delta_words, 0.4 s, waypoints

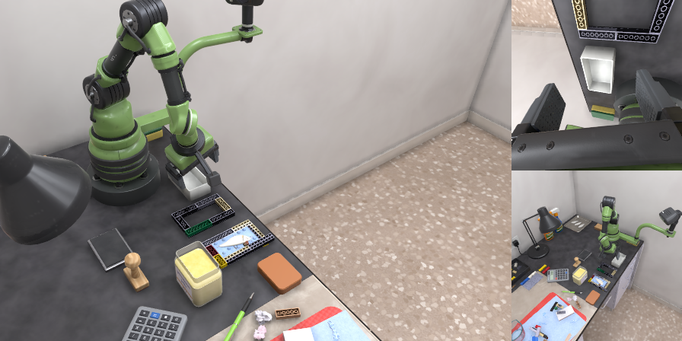R -122 681 837, 4 93 35, -71 28 -65, 89. Camera 807, 1 63 77, 100 -2 0

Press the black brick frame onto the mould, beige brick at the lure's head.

R right 18 down 22 away 2 tipaway 10 cw 39 tipleft 5
